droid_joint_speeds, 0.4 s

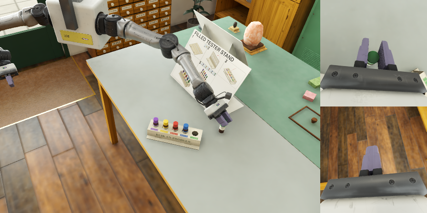R joints 66 67 -79 129 46 -31 -145, 492 -190 64, 63 61 -48, 70 -71 0, 0. L joints 96 77 -118 41 -118 26 53, 459 945 83, 44 75 -50, 86 -51 0, 22. Torso joints 237. Base. Camera 1296 854 986, -67 -18 -72, -27 96 1

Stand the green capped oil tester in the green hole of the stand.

[0.00, 0.00, 0.00, 0.00, 0.00, 0.00, 0.00, 1.00, 0.35, 0.11, 0.19, 0.14, 0.09, 0.25, -0.56, 1.00, 0.000, 0.000, 0.000, 0.000]
